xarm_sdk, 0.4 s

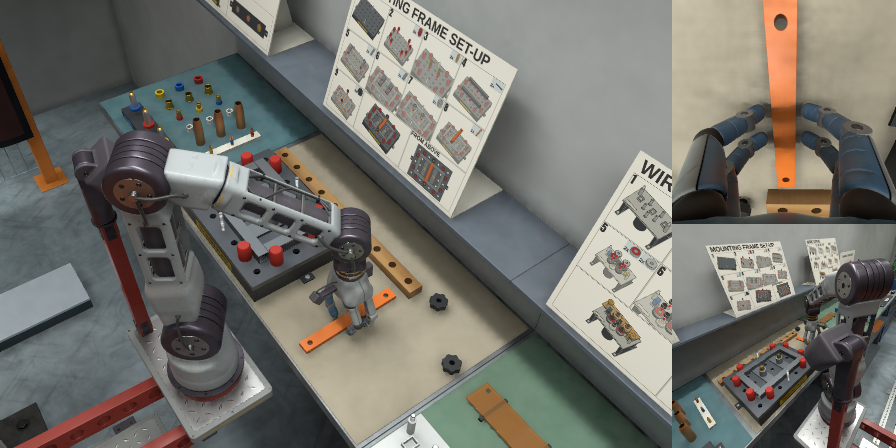R 581 -192 19, 1 0 -100, -1 100 0, 39, tips 18 -28 147, 18 27 147, -18 28 146, -18 -28 147. Base. Camera 86 -825 1161, 40 55 -73, 81 -59 0
arm.set_servo_cartesian([581.1, -191.9, 18.8, -179.8, 0.3, -179.4])
arm.set_gripper_position(261)
arm.move_thumb(18.5, -27.7, 146.8)
arm.move_index(18.4, 27.1, 146.9)
arm.move_middle(-18.4, 27.8, 146.4)
arm.move_ring(-18.4, -27.9, 146.8)
base.move(0.0, 0.0, 0.0)

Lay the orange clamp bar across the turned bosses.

arm.set_servo_cartesian([580.9, -191.8, 11.7, -179.7, 0.4, -179.4])
arm.set_gripper_position(144)
arm.move_thumb(18.5, -22.5, 146.8)
arm.move_index(18.4, 22.9, 146.3)
arm.move_middle(-18.4, 22.9, 146.3)
arm.move_ring(-18.4, -22.8, 146.6)
